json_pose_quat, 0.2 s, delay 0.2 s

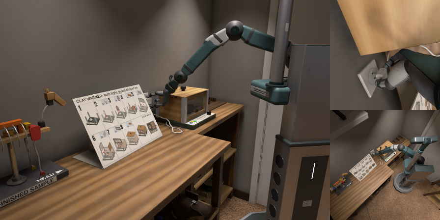R 315 716 140, 23 95 -20, 5 -22 -97, 27, tips 16 17 124, 15 74 126, 6 46 63. Base. Camera -1062 800 471, 96 -12 -27, -12 -99 0
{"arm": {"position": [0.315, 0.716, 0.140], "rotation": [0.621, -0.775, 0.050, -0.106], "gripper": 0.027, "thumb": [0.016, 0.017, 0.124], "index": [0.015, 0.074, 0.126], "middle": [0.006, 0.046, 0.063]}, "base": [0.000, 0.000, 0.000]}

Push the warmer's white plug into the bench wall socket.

{"arm": {"position": [0.317, 0.722, 0.136], "rotation": [0.625, -0.772, 0.050, -0.107], "gripper": 0.012, "thumb": [0.017, 0.042, 0.118], "index": [0.019, 0.045, 0.116], "middle": [0.007, 0.045, 0.062]}}
